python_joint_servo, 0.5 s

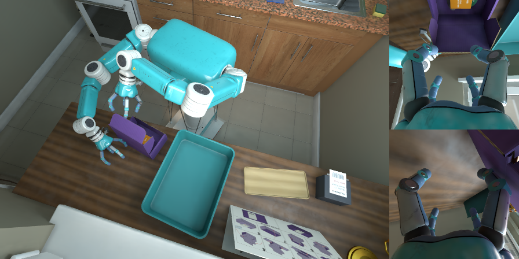R joints 83 32 -66 56 109 -65 -61, 620 -50 56, 6 59 -81, -9 81 58, 106, tips 0 -60 123, 60 0 123, 0 60 123, -60 0 123. L joints 124 26 -72 90 86 -96 49, 460 -38 294, 55 4 -84, -64 67 -39, 80, tips 0 46 123, 46 0 123, 0 -47 123, -47 0 123. Torso joints 304. Base. Camera 635 436 991, -35 -23 -91, -57 83 1
right.servo_j([1.447, 0.558, -1.146, 0.982, 1.896, -1.128, -1.058])
right.gripper.move(0.106)
right.move_thumb(0.000, -0.060, 0.123)
right.move_index(0.060, 0.000, 0.123)
right.move_middle(0.000, 0.060, 0.123)
right.move_ring(-0.060, 0.000, 0.123)
left.servo_j([2.164, 0.461, -1.256, 1.574, 1.506, -1.678, 0.849])
left.gripper.move(0.080)
left.move_thumb(0.000, 0.046, 0.123)
left.move_index(0.046, 0.000, 0.123)
left.move_middle(0.000, -0.047, 0.123)
left.move_ring(-0.047, 0.000, 0.123)
torso.move(0.304)
base.move(0.000, 0.000, 0.000)

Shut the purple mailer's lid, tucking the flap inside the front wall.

right.servo_j([1.447, 0.559, -1.146, 0.983, 1.896, -1.128, -1.058])
right.move_middle(0.000, 0.059, 0.123)
left.servo_j([2.075, 0.289, -1.224, 0.921, 1.652, -1.722, 0.365])
left.gripper.move(0.081)
left.move_thumb(0.000, 0.047, 0.123)
left.move_index(0.047, 0.000, 0.123)
left.move_ring(-0.048, 0.000, 0.123)
